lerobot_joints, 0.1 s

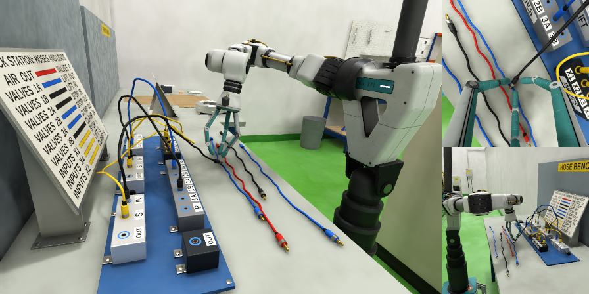R joints 122 67 -116 124 -87 71 -66, 452 -205 52, 19 12 -97, 53 -85 0, 27, tips 0 -20 200, 17 10 200, -17 10 199. Torso joints 276. Base. Camera 682 523 354, -29 -89 -35, -96 29 6
{"j1.pos": 122.5, "j2.pos": 66.5, "j3.pos": -116.0, "j4.pos": 123.9, "j5.pos": -87.5, "j6.pos": 71.2, "j7.pos": -66.2, "grip.pos": 15, "thumb_x.pos": 0.0, "thumb_y.pos": -19.7, "thumb_z.pos": 199.8, "index_x.pos": 17.2, "index_y.pos": 9.8, "index_z.pos": 199.7, "middle_x.pos": -17.4, "middle_y.pos": 9.7, "middle_z.pos": 199.3, "t1.pos": 275.9, "forward.pos": 0.0, "left.pos": 0.0, "turn_left.pos": 0.0}

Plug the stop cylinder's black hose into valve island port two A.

{"j1.pos": 121.3, "j2.pos": 71.5, "j3.pos": -116.1, "j4.pos": 127.7, "j5.pos": -92.8, "j6.pos": 66.0, "j7.pos": -65.8, "grip.pos": 16, "thumb_x.pos": 0.0, "thumb_y.pos": -20.1, "thumb_z.pos": 199.8, "index_x.pos": 17.8, "index_y.pos": 10.0, "index_z.pos": 199.6, "middle_x.pos": -17.9, "middle_y.pos": 9.9, "middle_z.pos": 199.3, "t1.pos": 275.9, "forward.pos": 0.1, "left.pos": -0.1, "turn_left.pos": 0.0}
